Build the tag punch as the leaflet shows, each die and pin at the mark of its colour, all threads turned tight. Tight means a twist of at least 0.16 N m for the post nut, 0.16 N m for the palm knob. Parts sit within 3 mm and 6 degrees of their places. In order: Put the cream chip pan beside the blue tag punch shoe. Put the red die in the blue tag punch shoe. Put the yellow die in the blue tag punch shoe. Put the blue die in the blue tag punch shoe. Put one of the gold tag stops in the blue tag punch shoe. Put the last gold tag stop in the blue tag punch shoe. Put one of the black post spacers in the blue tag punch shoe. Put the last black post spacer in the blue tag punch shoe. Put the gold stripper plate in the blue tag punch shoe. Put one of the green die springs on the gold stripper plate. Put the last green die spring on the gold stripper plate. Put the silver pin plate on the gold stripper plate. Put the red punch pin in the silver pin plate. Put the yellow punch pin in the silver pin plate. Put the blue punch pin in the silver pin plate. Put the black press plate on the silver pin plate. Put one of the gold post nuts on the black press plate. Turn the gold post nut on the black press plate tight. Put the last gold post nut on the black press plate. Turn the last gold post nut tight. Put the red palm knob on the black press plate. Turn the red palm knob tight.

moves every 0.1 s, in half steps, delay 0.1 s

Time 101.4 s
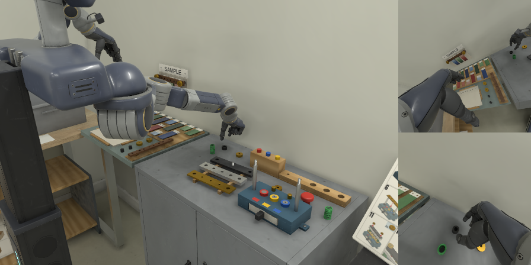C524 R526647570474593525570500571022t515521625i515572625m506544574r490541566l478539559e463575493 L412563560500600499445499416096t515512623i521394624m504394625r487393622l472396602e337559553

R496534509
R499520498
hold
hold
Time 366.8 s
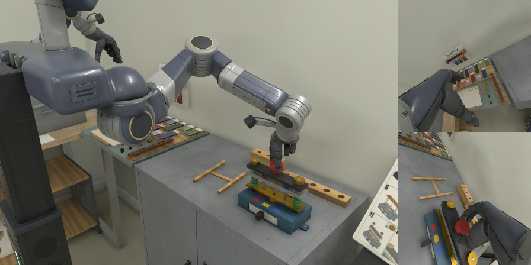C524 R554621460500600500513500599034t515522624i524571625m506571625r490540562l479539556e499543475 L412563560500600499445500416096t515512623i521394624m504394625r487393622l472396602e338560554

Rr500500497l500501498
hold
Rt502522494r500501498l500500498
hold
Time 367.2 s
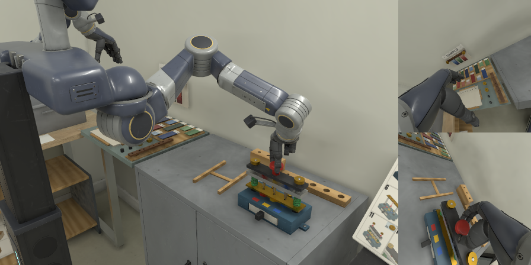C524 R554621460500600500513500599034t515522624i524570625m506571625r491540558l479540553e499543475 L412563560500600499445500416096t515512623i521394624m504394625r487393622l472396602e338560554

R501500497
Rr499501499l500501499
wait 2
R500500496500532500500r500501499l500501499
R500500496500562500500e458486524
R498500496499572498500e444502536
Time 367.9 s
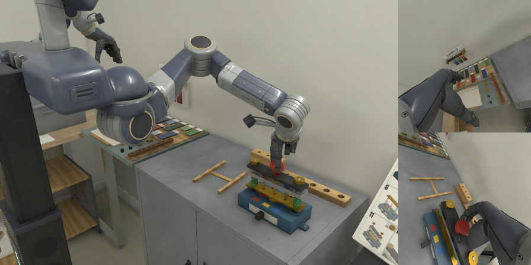C524 R555621460500600500523500597034t514522624i524570625m506571625r490542557l478541551e498542476 L412563560500600499445500416096t515512623i521394624m504394625r487393622l472396602e338560554

R500500496499574498500
R501500497500572500500t508521495i498489497m499488496r500501499
R502500495500568500500
R502498495500542500500t512521495
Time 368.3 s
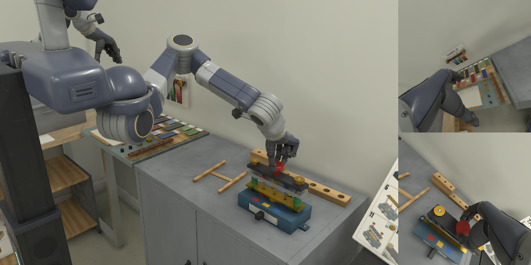C524 R554621461500600500570500571033t509523624i525569625m507572625r490542556l478542551e485543484 L412564560500600499445499416096t515512623i521394624m504394625r487393622l472396602e338560554

R500500496500514500500
Rt515522495
hold
Rt512517497i498492498m500491497
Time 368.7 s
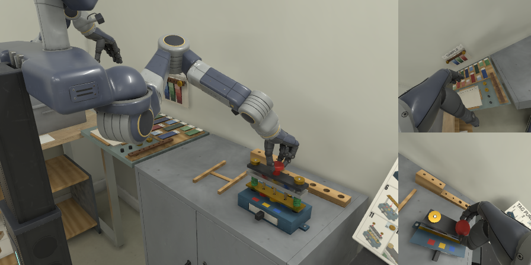C524 R555621460500600500582500558032t509523624i525569625m506571625r490543555l478542550e480543486 L412563560500600499445500416096t515512623i521394624m504394625r487393622l472396602e338560554

R500500496t504505499i499497499m500497499
Rt499499500i500501500m500501500
Rt499498500i500502500m500502500
Rt500497500i500503500m500503500
R498500496500502500500t500496500i500504500m500504500
Rt504491500i499511500m500509500r500498504l500498504
Rt505493500i498509500m500506500r500499503l500499503
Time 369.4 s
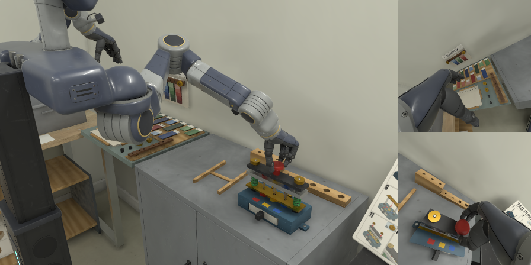C524 R555621460500600500582500557038t508520624i526572625m506574625r490543555l478542550e479543486 L412563560500600499445500416096t515512623i521394624m504394625r487393622l472396602e338560554

Rt505495500i498506500m500504500r500498507l501498506
Rt504498500i499501500r500499504l500499502
Rl501498503
Rr500500502l501499503
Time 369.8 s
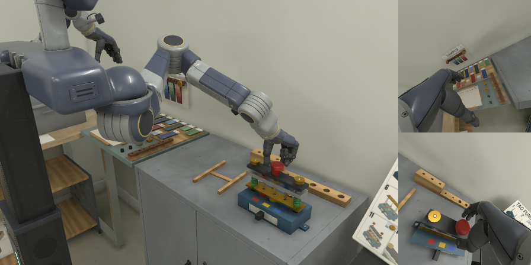C524 R554621460500600500582500557054t513513624i524582625m506581625r490541562l479540556e479543486 L412563560500600499445500416096t515512623i521394624m504394625r487393622l472396602e338560554

Rr500500502
Rr500500502
Rr500500502l500500501
R501496497r500500502
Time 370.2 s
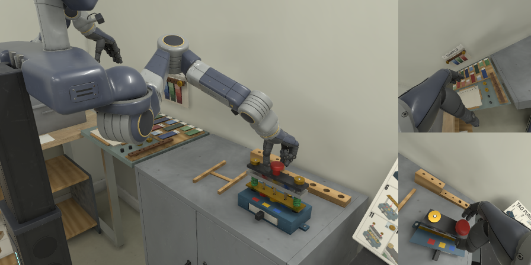C524 R554621460500600500582500557054t515512624i524581625m506581625r490540564l479539558e479543486 L412563560500600499445500416096t515512623i521394624m504394625r487393622l472396602e338560554

R500478496
R500456496l500501501e488496502
R499436494500494500500e487512509
R496422488500486500500e500512504
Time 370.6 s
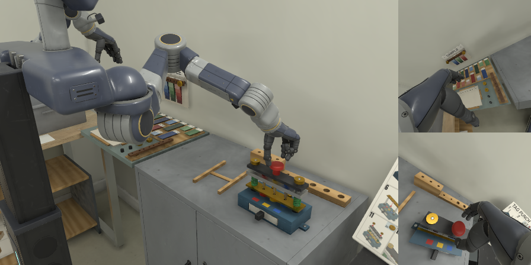C524 R555614460500600500582500557054t515512624i524581625m506581625r490540566l479539559e478542486 L412563560500600499445500416096t515512623i521394624m504394625r487393622l472396602e338560554

R493424465500478500500e528510494
R490436442500472500500e556508482
R490458433501472502500e568510475
R490476433501474502500
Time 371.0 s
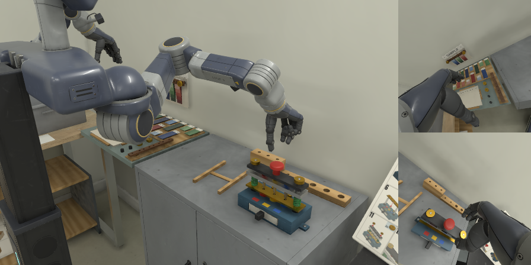C524 R553599452501600500571500571054t515512624i524581625m506581625r490540566l479539560e483544485 L412563560500600499445500416096t515512623i521394624m504394625r487393622l472396602e338560554

R492488446501480502500
R493492465500488500500
R495496482500494500500
hold
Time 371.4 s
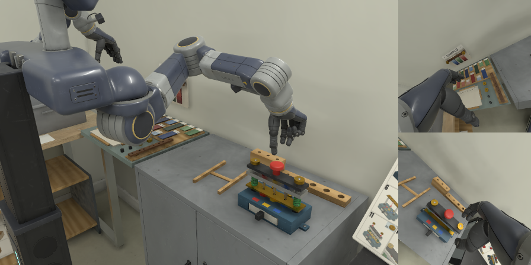C524 R551596442500600500561500579054t515512624i524581625m506581625r490540566l479539560e494544479 L412563560500600499445500416096t515512623i521394624m504394625r487393622l472396602e338560554

hold
hold
hold
hold
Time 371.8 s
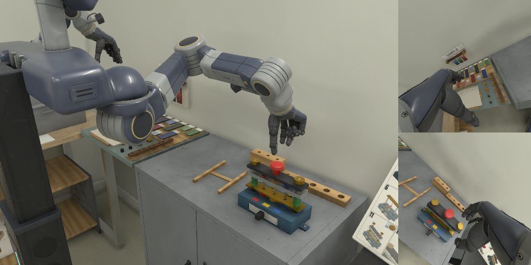C524 R551596442500600500561500579054t515512624i524581625m506581625r490540566l479539560e494543479 L412563560500600499445500416096t515512623i521394624m504394625r487393622l472396602e338560554

hold
hold
hold
hold
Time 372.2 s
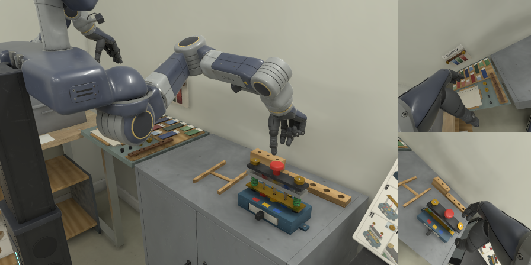C524 R551596442500600500561500579054t515512624i524581625m506581625r490540566l479539560e494543479 L412563560500600499445500416096t515512623i521394624m504394625r487393622l472396602e338560554

done
